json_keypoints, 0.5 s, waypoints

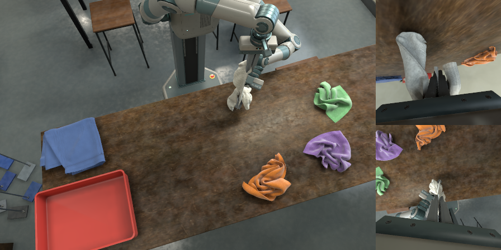R 603 84 398, 0 0 -100, -29 -96 0, 4. L 626 71 114, 64 -62 -46, 70 72 1, 3. Base. Camera 1141 -300 1238, -40 7 -91, 27 96 -4
{"right": {"points": [603.4, 84.4, 518.4, 606.5, 95.6, 398.3, 599.5, 72.5, 398.4]}, "left": {"points": [548.8, 145.4, 169.0, 633.6, 79.6, 114.0, 617.7, 63.3, 113.8]}, "base": [0.0, 0.0, 0.000]}

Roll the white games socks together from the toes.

{"right": {"points": [610.9, 90.9, 491.1, 612.4, 101.0, 371.1, 609.1, 81.3, 371.1]}, "left": {"points": [569.3, 164.5, 153.9, 651.9, 103.9, 90.7, 638.2, 89.3, 90.0]}, "base": [-0.1, 0.0, 0.000]}
